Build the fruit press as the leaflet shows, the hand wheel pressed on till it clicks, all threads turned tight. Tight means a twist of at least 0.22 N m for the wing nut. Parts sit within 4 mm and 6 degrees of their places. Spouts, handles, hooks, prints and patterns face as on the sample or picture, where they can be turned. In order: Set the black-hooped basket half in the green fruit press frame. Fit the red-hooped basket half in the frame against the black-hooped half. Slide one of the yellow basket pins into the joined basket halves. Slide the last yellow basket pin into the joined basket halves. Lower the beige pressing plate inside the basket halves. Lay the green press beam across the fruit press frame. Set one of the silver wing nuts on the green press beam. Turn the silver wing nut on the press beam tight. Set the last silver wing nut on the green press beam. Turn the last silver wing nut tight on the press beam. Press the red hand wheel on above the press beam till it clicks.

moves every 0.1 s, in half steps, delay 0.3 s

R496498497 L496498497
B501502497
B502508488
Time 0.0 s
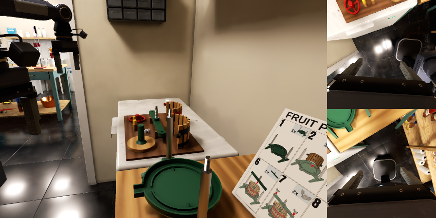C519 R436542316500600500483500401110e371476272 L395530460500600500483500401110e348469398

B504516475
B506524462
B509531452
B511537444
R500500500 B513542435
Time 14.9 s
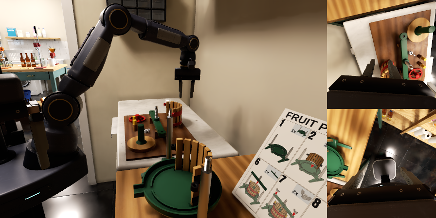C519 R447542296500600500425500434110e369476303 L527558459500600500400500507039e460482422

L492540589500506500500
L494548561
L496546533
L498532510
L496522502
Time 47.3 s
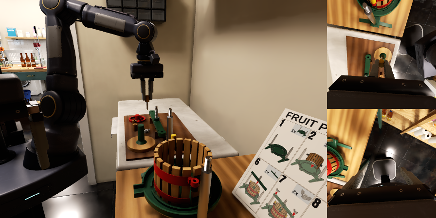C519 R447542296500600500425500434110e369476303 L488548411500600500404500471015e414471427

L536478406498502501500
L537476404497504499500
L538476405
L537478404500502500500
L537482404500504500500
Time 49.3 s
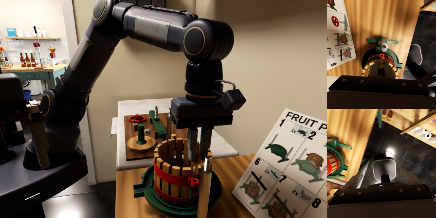C519 R447542296500600500425500434110e369476303 L520558333500600501402500478015e467482389

hold
L496500500
L494504501
L494506501
L496508502497498499500
L498508501
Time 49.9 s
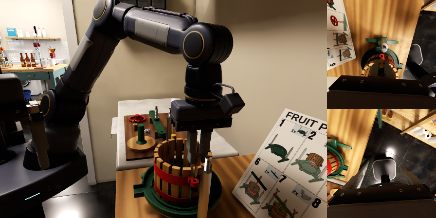C519 R447542296500600500425500434110e369476303 L520559333500600501402500478015e467482389

L498508501500500500500
L496508500
L497508499
L497508499
L498508501
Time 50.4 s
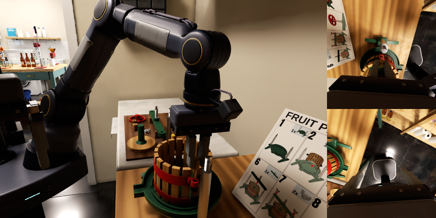C519 R447542296500600500425500434110e369476303 L519562333500600500402500478015e467483389

L496508502
L496508502
L497508499
L497510499
L498508501
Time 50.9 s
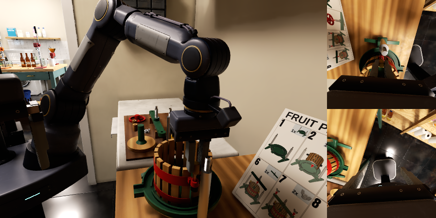C519 R447542296500600500425500434110e369476303 L519565334500600500402500478015e468483388

L498508501
L496508500
L496508500
L498508501
L498508501
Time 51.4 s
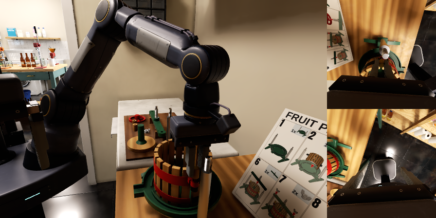C519 R447542296500600500425500434110e369476303 L520567333500600500402500478015e468484388

L497506499500500500518
hold
hold
hold
hold
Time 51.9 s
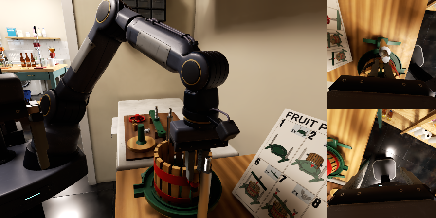C519 R447542296500600500425500434110e369476303 L520569333500600500402500478015e469484388

L496498502
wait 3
L498484501
L496466502
L494440505499498498500
L490422516499496498500
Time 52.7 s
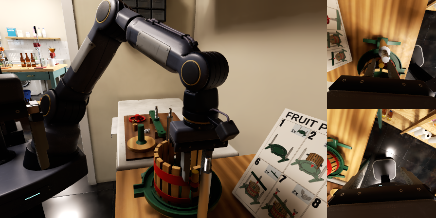C519 R447542296500600500425500434110e369476303 L519570333500600500402500478033e469484388

L480414537500492500500
L471420559501488502500
L463436579500484500500
L457452590500482500500
L456466595500482500500
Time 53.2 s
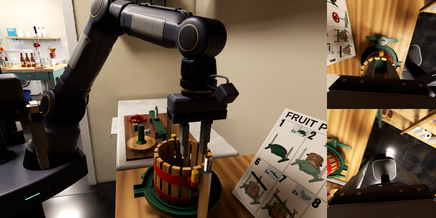C519 R447542296500600500425500434110e369476303 L517551339500600500404500474033e460478396

L454476601501482502500
L453486599501482502500
L452492602502482499523
L452494602502482499500
L453498599501482502500
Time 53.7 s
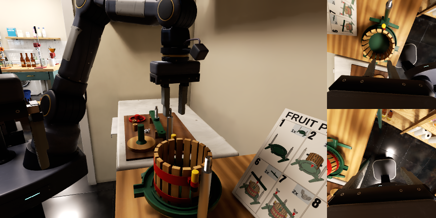C519 R447542296500600500425500434110e369476303 L506541364500600499409500458033e442471414

L452502602501482502500
L453506599500482500500
L454512601500482500500
L454520601500482500500
L455530598503482501500
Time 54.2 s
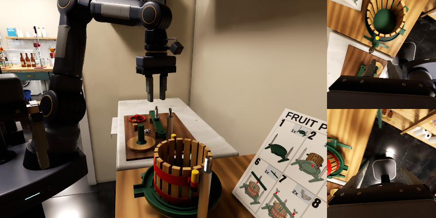C519 R447542296500600500425500434110e369476303 L494541392500600500418500443033e421471426

L456540591503482501500
L460556582500482500500
L465570573500482500500
L473584558502486499500
L481590538502490499500
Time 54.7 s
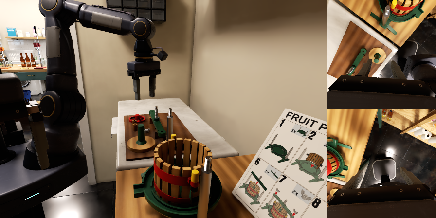C519 R447542296500600500425500434110e369476303 L484548416500600500428500431056e408472429

L488580521
L494560510
L496538502
L497524499
L500512500
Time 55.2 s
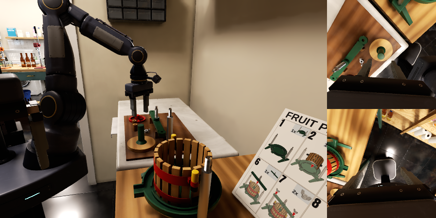C519 R447542296500600500425500434110e369476303 L477572430500600500436500423056e412471426

L500508500500498500500
hold
hold
hold
L497518499
